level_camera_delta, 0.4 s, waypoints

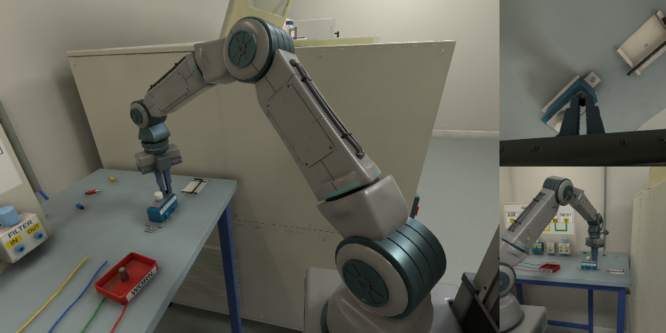R -263 382 659, 0 100 0, 81 0 58, 8. Base. Camera 453, -2 44 90, 100 5 0

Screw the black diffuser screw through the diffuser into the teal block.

R500500500500533500492 B500500500
